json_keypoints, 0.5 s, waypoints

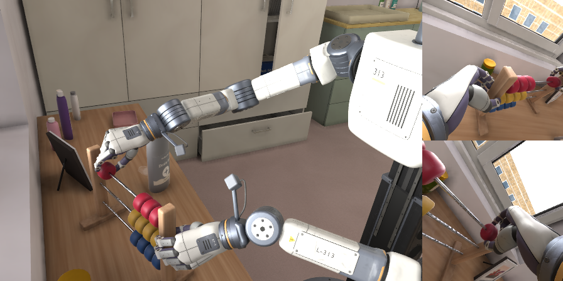R 773 -265 213, 50 -25 -83, 86 30 42, 24, tips 14 19 124, 15 72 125, 6 44 63, -10 41 57, -22 42 51. L 688 -12 173, 28 -80 -53, -94 -33 0, 31, tips 15 -23 124, 21 -69 126, 4 -70 125, -13 -65 122, -27 -66 109. Camera 859 533 749, -38 -78 -50, -91 41 4
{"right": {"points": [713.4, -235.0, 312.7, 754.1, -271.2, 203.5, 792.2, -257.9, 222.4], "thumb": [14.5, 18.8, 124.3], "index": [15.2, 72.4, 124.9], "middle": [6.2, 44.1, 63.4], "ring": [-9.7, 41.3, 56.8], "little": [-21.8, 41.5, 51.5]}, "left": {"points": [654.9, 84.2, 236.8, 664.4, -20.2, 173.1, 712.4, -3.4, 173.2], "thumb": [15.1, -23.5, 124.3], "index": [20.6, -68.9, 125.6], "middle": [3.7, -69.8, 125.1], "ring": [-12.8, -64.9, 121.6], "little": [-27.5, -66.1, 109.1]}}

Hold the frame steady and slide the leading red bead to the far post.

{"right": {"points": [722.6, -258.0, 310.2, 770.7, -298.5, 207.0, 795.8, -289.8, 219.4], "thumb": [15.1, 26.2, 123.4], "index": [16.3, 66.6, 124.4], "middle": [6.2, 44.8, 63.2], "ring": [-9.9, 43.7, 56.1], "little": [-21.4, 41.5, 51.8]}, "left": {"points": [655.5, 84.9, 236.8, 671.2, -17.1, 173.0, 705.0, -5.6, 173.0], "thumb": [16.0, -35.6, 121.3], "index": [20.2, -60.1, 123.6], "middle": [3.8, -66.9, 124.1], "ring": [-12.5, -63.3, 120.9], "little": [-27.4, -66.0, 109.1]}}
